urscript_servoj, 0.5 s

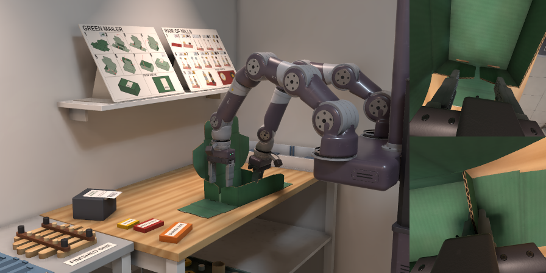R joints -9 52 22 84 -12 10 21, 522 -122 17, 21 0 -98, -1 -100 0, 6. L joints -9 50 14 79 0 36 -82, 523 113 85, 1 0 -100, -100 3 -1, 66. Torso joints 790. Base. Camera -542 1563 574, 61 -77 -18, -79 -62 0
servoj([-0.1606, 0.9011, 0.3860, 1.4663, -0.2054, 0.1831, 0.3659]) # right
rq_move(239) # right
servoj([-0.1638, 0.8671, 0.2494, 1.3858, -0.0026, 0.6313, -1.4386]) # left
rq_move(75) # left
set_torso([0.790])
set_base([0.000, 0.000, 0.0000])

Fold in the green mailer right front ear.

servoj([-0.1602, 0.8445, 0.3715, 1.5172, -0.1519, 0.2237, 0.3212]) # right
rq_move(195) # right
servoj([-0.1705, 0.8847, 0.2603, 1.3821, 0.0011, 0.6023, -1.4340]) # left
rq_move(73) # left
set_torso([0.789])
set_base([0.000, 0.000, -0.0002])
